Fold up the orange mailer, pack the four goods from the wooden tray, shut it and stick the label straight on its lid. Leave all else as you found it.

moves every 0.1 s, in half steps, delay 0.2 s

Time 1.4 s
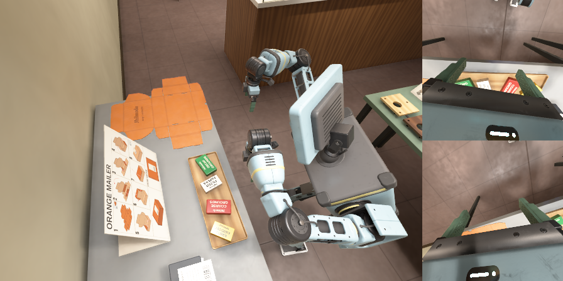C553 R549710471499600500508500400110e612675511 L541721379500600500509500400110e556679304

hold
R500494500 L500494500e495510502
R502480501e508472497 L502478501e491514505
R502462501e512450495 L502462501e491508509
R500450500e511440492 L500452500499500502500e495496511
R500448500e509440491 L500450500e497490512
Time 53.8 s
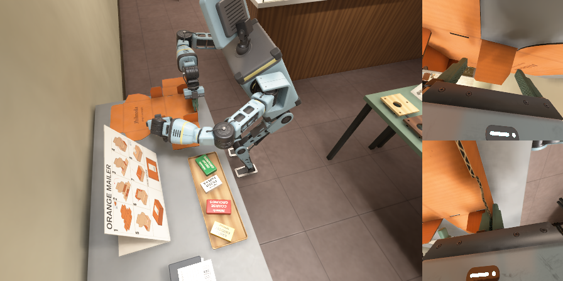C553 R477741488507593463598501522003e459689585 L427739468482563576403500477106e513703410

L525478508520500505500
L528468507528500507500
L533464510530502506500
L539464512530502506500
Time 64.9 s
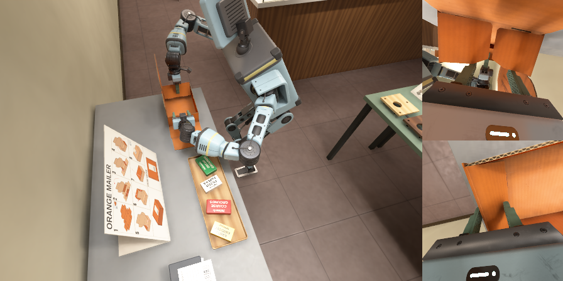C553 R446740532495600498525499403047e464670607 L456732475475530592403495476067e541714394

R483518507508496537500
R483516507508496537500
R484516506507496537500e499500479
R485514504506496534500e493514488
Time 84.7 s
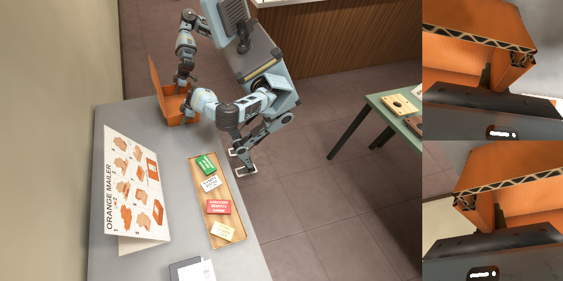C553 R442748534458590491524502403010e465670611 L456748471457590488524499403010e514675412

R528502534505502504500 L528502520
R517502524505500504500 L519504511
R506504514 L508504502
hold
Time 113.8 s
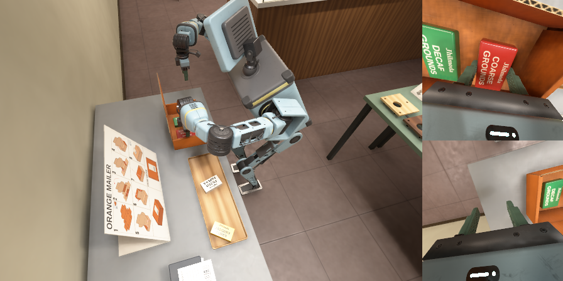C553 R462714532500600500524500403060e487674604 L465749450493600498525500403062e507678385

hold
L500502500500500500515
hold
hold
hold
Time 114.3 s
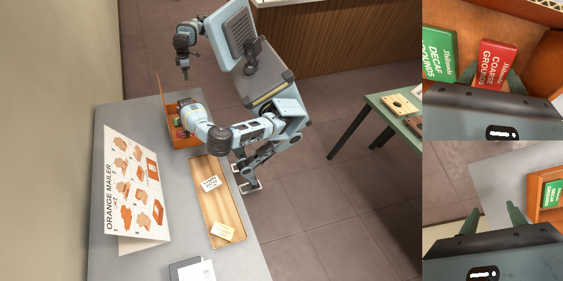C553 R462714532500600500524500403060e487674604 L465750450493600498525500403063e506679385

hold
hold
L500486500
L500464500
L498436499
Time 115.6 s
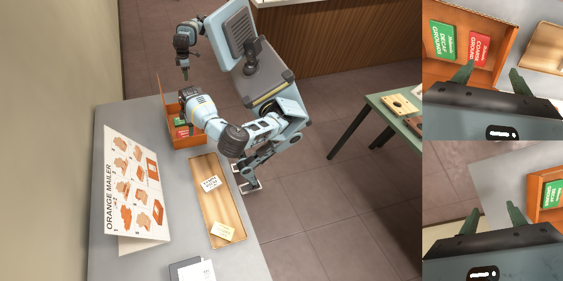C553 R462714532500600500524500403060e487674604 L472723436493600499529501404077e518667376

L550504402500492500500e584522432
L546510402500490500500e585528439
L541518402499486497500e584532445
L537524402498486499500e580540454
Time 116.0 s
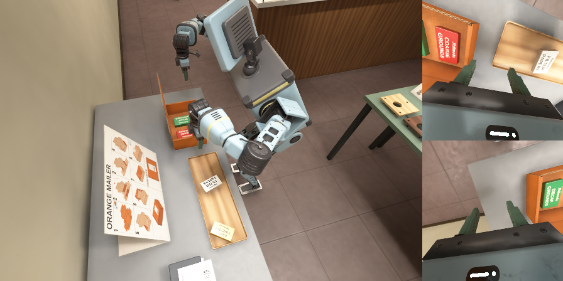C553 R462714532500600500524500403060e487673604 L483723415493600498535501406070e535670359

L533528400498486499500e578540463
L533528400500486500500e583542467
L532526402500486500500e579540474
L529524414498486499500e570534481
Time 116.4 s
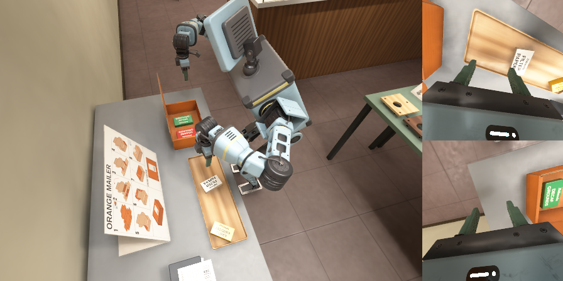C553 R462714532500600500524500403060e487674604 L491728393493600497545500410070e554678349

L522518433498488499500e550526489
L514512458e531512495
L507506481500498500500e514508498
L502500496e502500501
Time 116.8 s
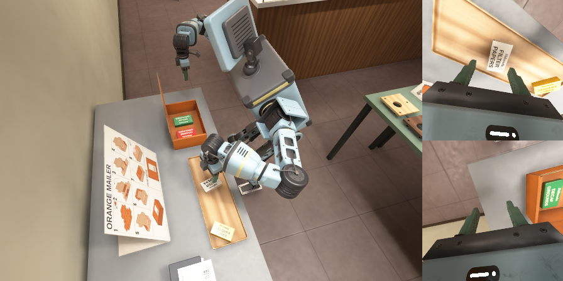C553 R462714532500600500524500403060e487673604 L496733376494600497553500415070e568686345

Le500498500
hold
hold
L500522496498500499504
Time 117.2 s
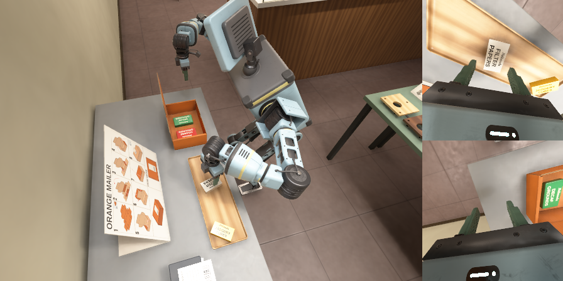C553 R462714532500600500524500403060e487673604 L497733375494600497553501415070e570686345

L500544491
L500554491
L501552494
L501550498
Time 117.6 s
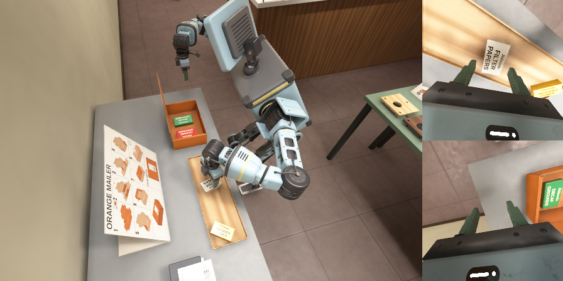C553 R462714532500600500524500403060e487673604 L497739374494600496553500415070e570688344

L500542500
L500524500
hold
hold
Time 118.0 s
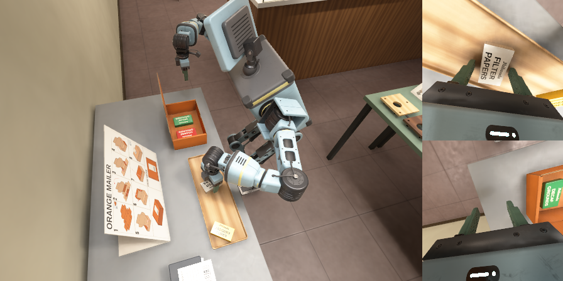C553 R462714532500600500524500403060e487673604 L497749373494600496553500415074e571691344

L500500500500502500497
hold
hold
L500500500500500500497
hold
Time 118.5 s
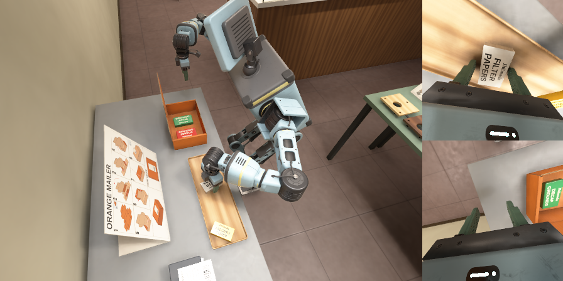C553 R462714532500600500524500403060e487673604 L497750373494600496552500415071e571691344

L500500500500500500497
hold
L500500500500498500497
hold
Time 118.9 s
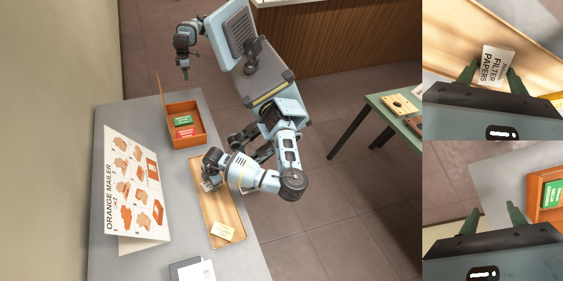C553 R462714532500600500524500403060e487673604 L497750373494600496552500415065e571691344

L500500500500500500497
hold
L500500500500500500497
hold
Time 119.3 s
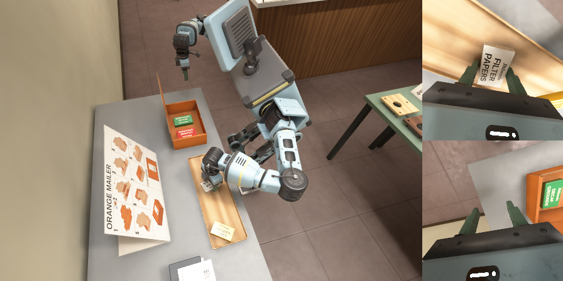C553 R462714532500600500524500403060e487673604 L497750373494600496553500415059e571691344

L500500500500500500497
hold
L500500500500500500497
hold
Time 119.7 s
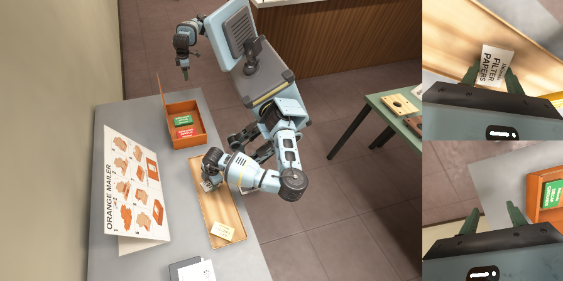C553 R462714532500600500524500403060e487673604 L497750373494600496553500415053e571691344

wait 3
L501478498
L500454500
L497438512499502502500
L490436529500506500500e480474504
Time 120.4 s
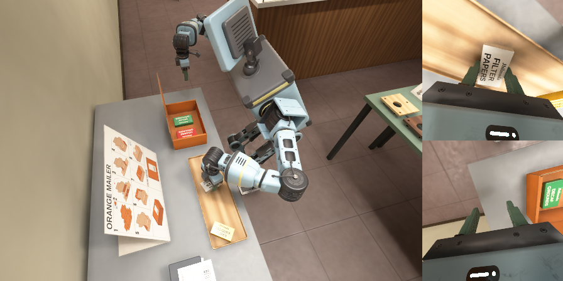C553 R462714532500600500524500403060e487673604 L497748373494600496553500415052e571691344

L481446557500510500500e455464509
L473456583500514500500e434456517
L469464596500516500500
L468464598500516500500
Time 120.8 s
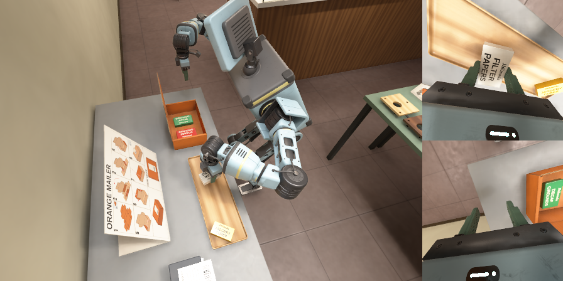C553 R462714532500600500524500403060e487673604 L495735380493600496549500413052e566686345

L469466600500516500500
L469466600502516501500
L466472601502514501500e422458546
L463478600500510500500e419458556
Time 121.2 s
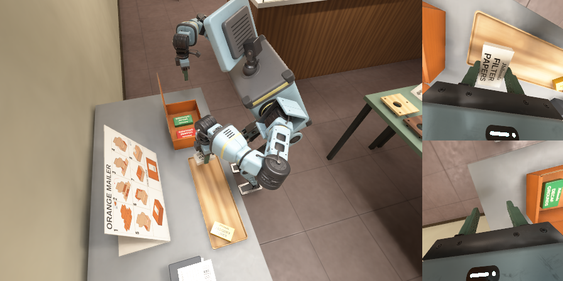C553 R462714532500600500524500403060e487673604 L488727401493600496538499408052e549677351

L459486602500508500500e415466565
L458496604502506501500e417476571
L458500600e426482571
L459500598500502500500e427490578
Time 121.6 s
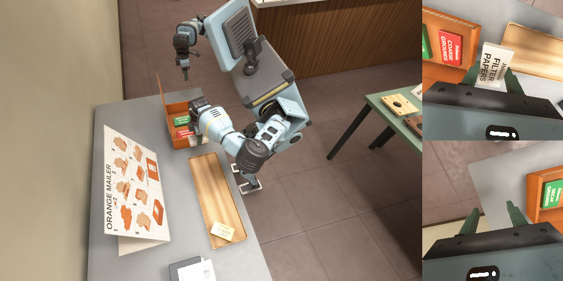C553 R462714532500600500524500403060e487673604 L482723420493600497531499405052e531669363

L457500602500504500500e431492582
L456502603e437492587
L456502603502502501500e445494591
L457504602502504501500e450500594
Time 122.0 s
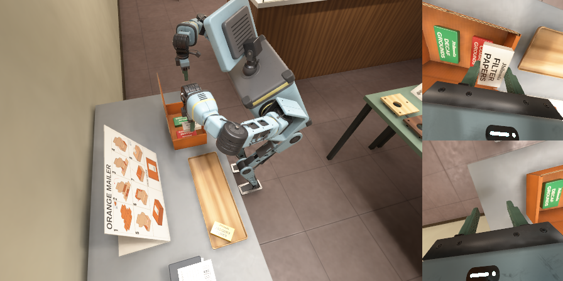C553 R462714532500600500524500403060e487673604 L472722445493600497528499404052e515666380

L458514595
L462530586499502502500
L476558555499502502500
L490580526e481538522
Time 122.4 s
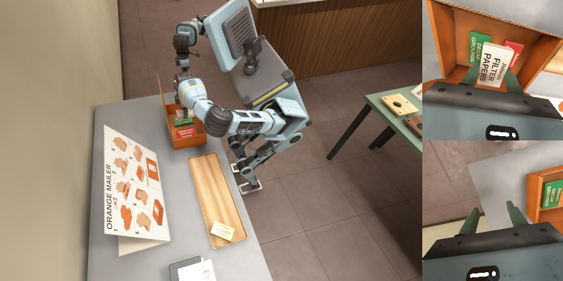C553 R462714532500600500524500403060e487673604 L462724467493600498526500403052e504666401

L497574505e489530504
L501552498
L501536498
L501528498
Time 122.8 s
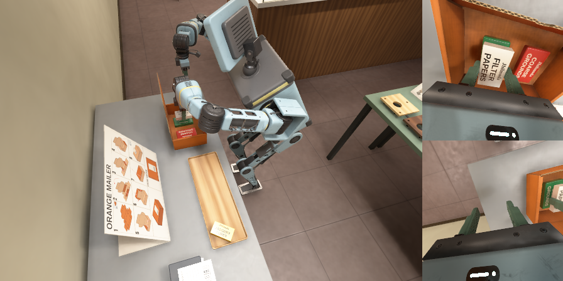C553 R462714532500600500524500403060e487674604 L459738475493600497525499403052e499673409

L500516500
hold
hold
L500500500500500500515
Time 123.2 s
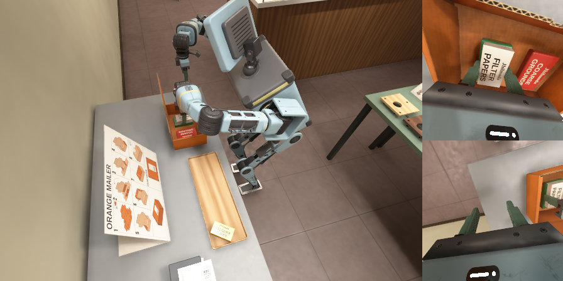C553 R462714532500600500524500403060e487674604 L459744475492600498525500403052e498676408

hold
hold
hold
hold
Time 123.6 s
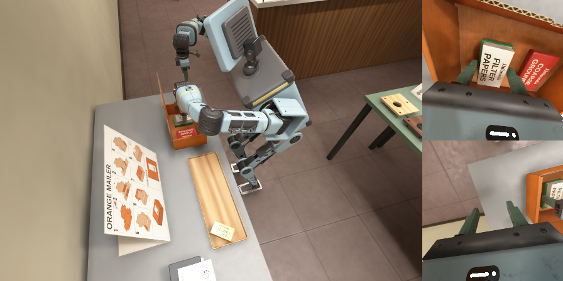C553 R462714532500600500524500403060e487674604 L459744475492600498525500403066e498676408

hold
L498496499
L498476499
L501450498
L503422495
L505408485500502500500e520452485
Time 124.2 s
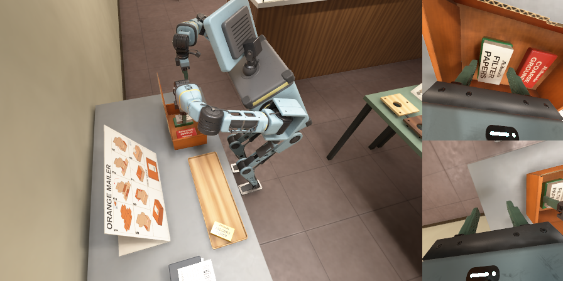C553 R462714532500600500524500403060e487674604 L459741475492600498525500403067e498675408

L517428455500504500500e528460456
L533456423500508500500e538474423
L539482401500508500500e545492404
L541492398500510500500e550500402
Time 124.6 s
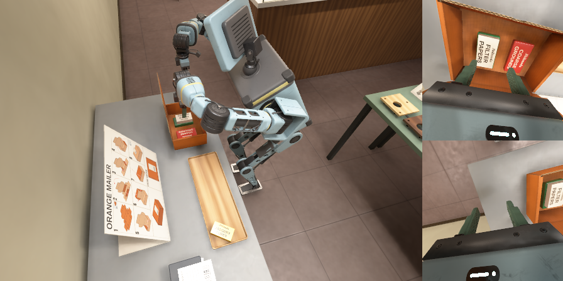C553 R462714532500600500524500403060e487673604 L462725468492600498523500403067e502667403

L543498398501510498500e555506405
L543498398501510498500e563510406
L542500396498510499500e569510413
L543500394498510499500
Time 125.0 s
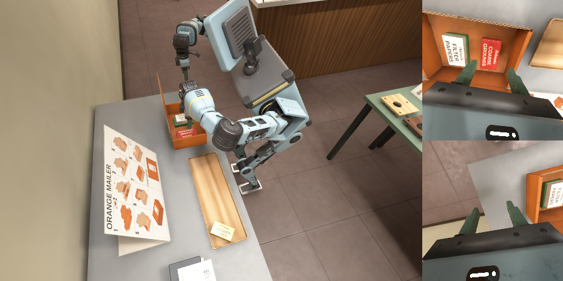C553 R462714532500600500524500403060e487673604 L471723446492600499516501401067e513666382

L541498398498508499500
L542500396501508498504
L537502396501510498500e586526437
L534506394498512499500e587528445
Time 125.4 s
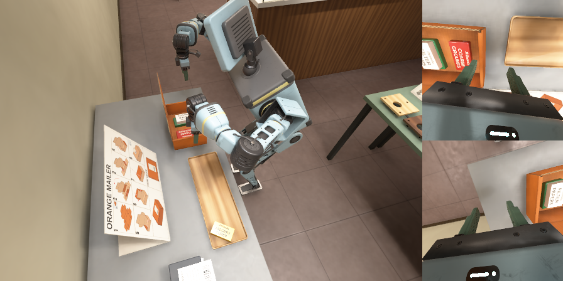C553 R462714532500600500524500403060e487673604 L479723426491600499509500400067e529670364

L532508393498514499500e585530454
L531510395500514500500
L529512394500514500500
L529512394498514499500
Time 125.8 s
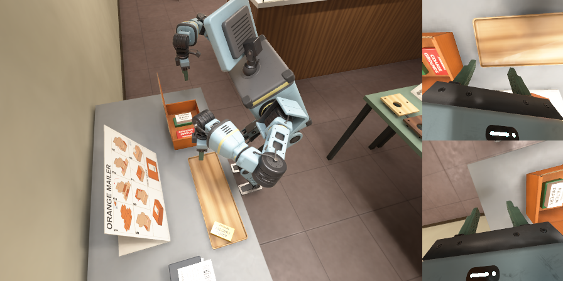C553 R462714532500600500524500403060e487673604 L487724400492600500499500400071e548676351

L528512393498514499500
L529512394500514500500
L529510394500514500500
L530512392500516500500
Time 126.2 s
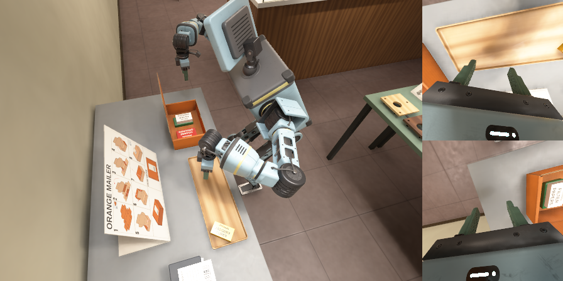C553 R462714532500600500524500403060e487673604 L493727377492600501489500401071e565685345

L528512393498516499500
L528512393498514499500
L529512394500514500500
L529510394500514500500
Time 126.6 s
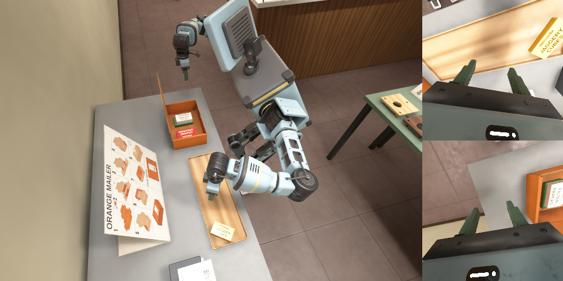C553 R462714532500600500524500403060e487673604 L499729357492600502479500402071e578691344

L529510394498514499500
L527510400497514501500
L522510415499512502500
L515508438500508500500
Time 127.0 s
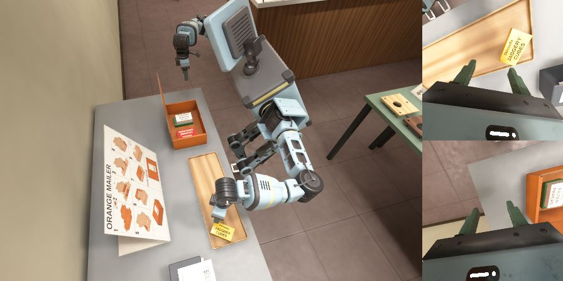C553 R462714532500600500524500403060e487673604 L506731331492600503468501405071e584694344

L507502468
L503500490498502499500
hold
hold
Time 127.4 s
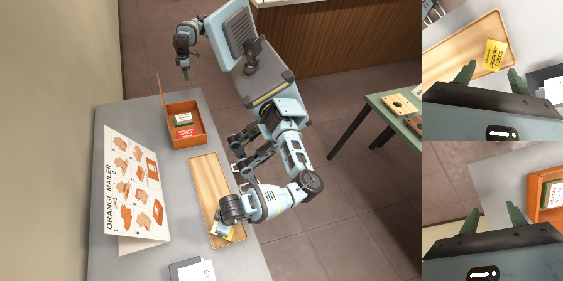C553 R462714532500600500524500403060e487673604 L509733320492600504463501407071e584694344

L497520501
L496540500499500502500
L496548498
L498548499
